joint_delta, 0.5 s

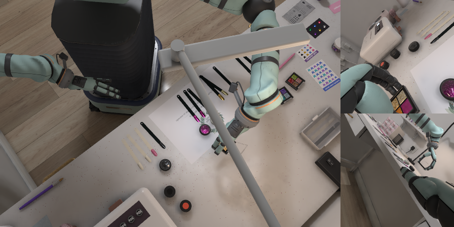R joints 78 47 -87 124 -162 30 -145, 381 56 729, 6 34 -94, 17 93 34, 23, tips 47 87 63, 22 118 85, 4 127 89. L joints 21 79 4 90 120 -75 -12, 531 465 816, 1 -3 -100, -83 56 -3, 46, tips 12 -9 104, 17 -67 105, 3 -67 106. Torso joints 126. Camera 756 336 1648, -33 -3 -94, -10 100 0

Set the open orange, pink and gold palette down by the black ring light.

R499501500501499500500499t500500501i500502497m500498501 L751407407100535338266485t500492499i500504500m500503499
